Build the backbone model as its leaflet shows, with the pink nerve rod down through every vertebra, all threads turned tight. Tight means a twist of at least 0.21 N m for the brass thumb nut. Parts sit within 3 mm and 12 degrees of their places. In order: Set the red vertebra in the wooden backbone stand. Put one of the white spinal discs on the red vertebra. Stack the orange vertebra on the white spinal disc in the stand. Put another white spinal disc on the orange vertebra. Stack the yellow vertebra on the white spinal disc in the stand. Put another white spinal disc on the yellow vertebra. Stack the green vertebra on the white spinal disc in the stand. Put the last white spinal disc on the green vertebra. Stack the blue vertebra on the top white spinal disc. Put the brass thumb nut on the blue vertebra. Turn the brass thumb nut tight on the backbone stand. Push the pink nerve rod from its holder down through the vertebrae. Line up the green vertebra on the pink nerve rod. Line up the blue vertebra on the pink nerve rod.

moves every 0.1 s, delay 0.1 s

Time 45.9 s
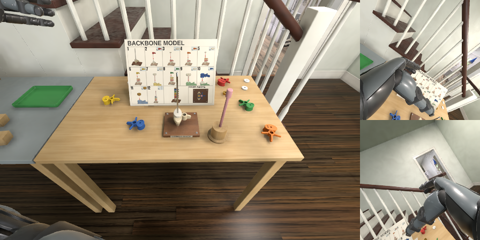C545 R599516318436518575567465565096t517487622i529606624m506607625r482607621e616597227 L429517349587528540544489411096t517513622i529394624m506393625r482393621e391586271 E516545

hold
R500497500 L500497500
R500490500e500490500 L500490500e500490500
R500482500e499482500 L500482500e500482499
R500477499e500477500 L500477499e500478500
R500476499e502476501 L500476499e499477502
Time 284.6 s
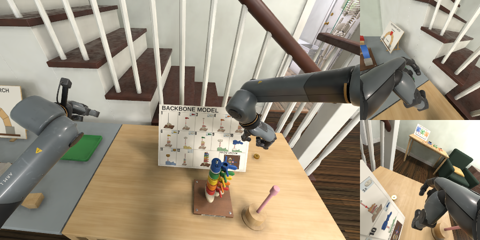C539 R581615355504598518598500479024t517519607i526574609m506543575r487540566e597525289 L421585364542564564588488454026t517483608i527424610m506456575r487459566e392599250 E503539

R517513510498482500500
R516514509498482500500e508501495
R515514509498482500500
R514514509499482499500
R513515508499482499500
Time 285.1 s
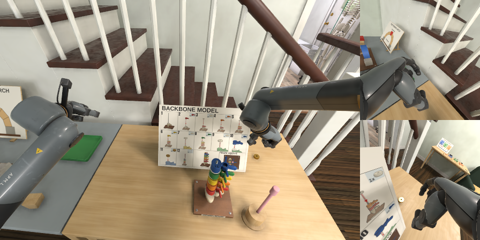C539 R590623360499599514599499513024t517519607i526574609m506543575r487540566e602527287 L421586364542564564588488454026t517483608i527424610m506456575r487459566e392599250 E503539

R511516508498482499500
R511515508498483499500
R510516508499483499500
R509516507499482499500
R508516507498482499500
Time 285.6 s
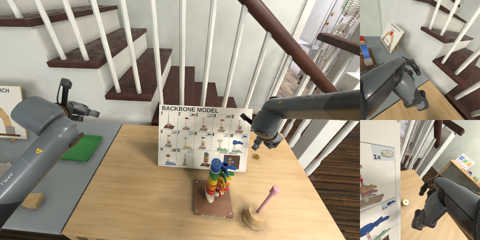C539 R596632365497600509589498546024t517519607i526574609m506543575r487540566e605531285 L421586364542564564588488454026t517483608i527424610m506456575r487459566e392599250 E503539

R508516507498482499500e509513496
R508516507499482499500e510514495
R509517507499482499500
R509517508499482498500
R509517508499482498500
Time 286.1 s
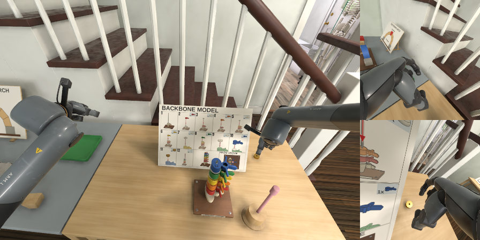C539 R600641369498600504567498574024t517519607i526574609m506543575r487540566e608537284 L421585364542564564588488454026t517483608i527424610m506456575r487459566e392599250 E503539

R508517507498482499500
R508516507498483499500
R507514506499486499500
R506511505500490499500
R504506503500494500500
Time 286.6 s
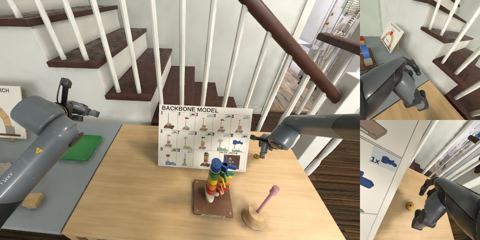C539 R605649372500600500543499590024t517519607i526574609m506543575r487540566e609544285 L421585364542564564588488454026t517483608i527424610m506456575r487459566e392599250 E503539

R501502501500497500500
R500501500
hold
hold
R500506500
